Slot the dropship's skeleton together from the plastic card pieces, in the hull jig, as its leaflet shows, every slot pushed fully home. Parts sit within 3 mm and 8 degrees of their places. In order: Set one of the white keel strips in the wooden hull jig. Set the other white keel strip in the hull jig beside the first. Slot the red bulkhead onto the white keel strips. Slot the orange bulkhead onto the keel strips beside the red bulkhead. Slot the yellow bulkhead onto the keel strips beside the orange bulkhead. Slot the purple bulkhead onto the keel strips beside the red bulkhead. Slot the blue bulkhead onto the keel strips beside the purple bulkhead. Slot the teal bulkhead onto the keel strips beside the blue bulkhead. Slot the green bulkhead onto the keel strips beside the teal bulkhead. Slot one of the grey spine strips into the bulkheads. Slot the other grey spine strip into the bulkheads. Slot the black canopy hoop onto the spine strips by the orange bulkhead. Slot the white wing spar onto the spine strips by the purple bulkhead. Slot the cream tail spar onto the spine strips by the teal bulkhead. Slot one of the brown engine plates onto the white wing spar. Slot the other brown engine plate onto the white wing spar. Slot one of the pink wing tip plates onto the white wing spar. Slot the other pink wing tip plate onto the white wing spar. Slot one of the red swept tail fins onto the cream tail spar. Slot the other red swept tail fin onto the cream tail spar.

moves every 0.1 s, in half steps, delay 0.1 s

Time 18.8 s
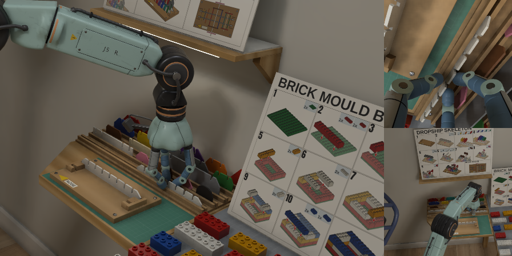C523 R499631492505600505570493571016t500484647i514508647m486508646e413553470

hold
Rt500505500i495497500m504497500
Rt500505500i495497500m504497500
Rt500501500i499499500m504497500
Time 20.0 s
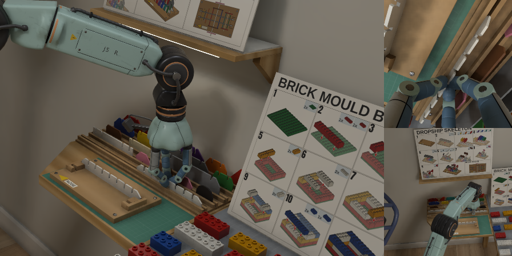C523 R499631492505600506570492571000t500492646i505504646m496504646e413553470

R497482499506500494500
R492476498506500494500
R472478495
R448480491498500501500
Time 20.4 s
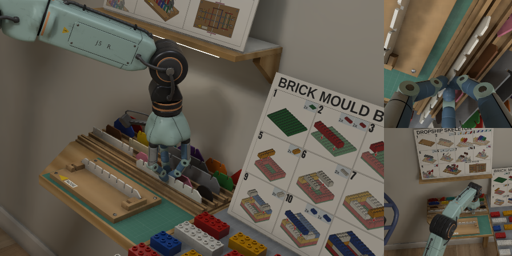C523 R497627491509599509570487570000t500492646i505504646m496504646e408547469

R429476490493500504500
R420474489492500507500
R417476488492500507500
R419480487492500507500
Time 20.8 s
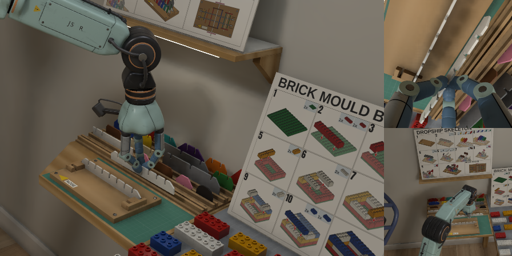C523 R482622489507600505570492571000t500492646i505504646m496504646e399539468

R425494490494500506500
R439508491494500506500
R454518492
R465522495498500504500
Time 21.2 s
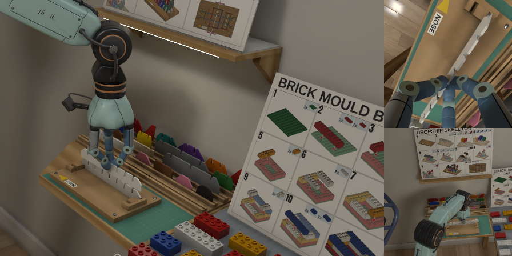C523 R466623487503600501570497571000t500492646i505504646m496504646e386531466

R482522497
R496516500
R500510500
hold
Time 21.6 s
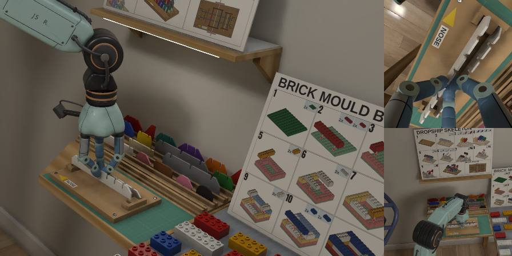C523 R464626486502600500570498571000t500492646i505504646m496504646e385531466

R500500500
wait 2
R500502500499500503500
R501502502
R501506502499500498500
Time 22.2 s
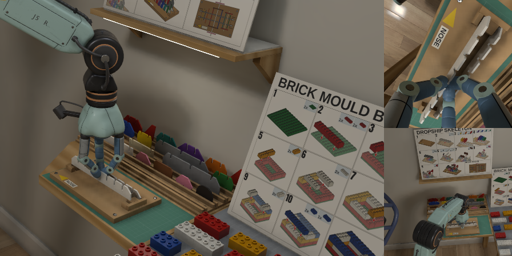C523 R464627486501600500570499571000t500492646i505504646m496504646e386531466

R498508501498500497500
R497508502
R498506504
R500506500501500502500
